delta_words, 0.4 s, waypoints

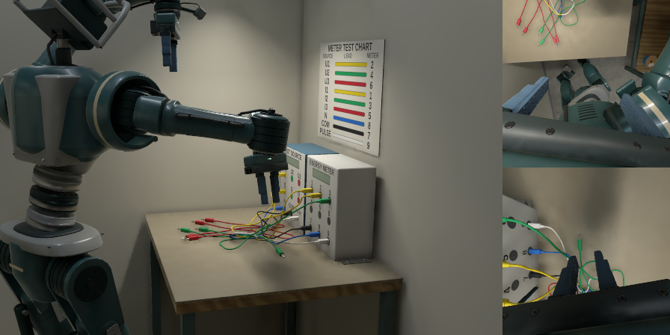R 54 365 1478, 13 96 -24, -85 -1 -53, 26. L -210 13 1498, 5 99 -14, 1 -14 -99, 110. Base. Camera 520, 0 19 98, 100 -1 0

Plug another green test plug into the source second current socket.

R right 21 down 97 away 17 tipnear 10 cw 12 tipright 6 L right 0
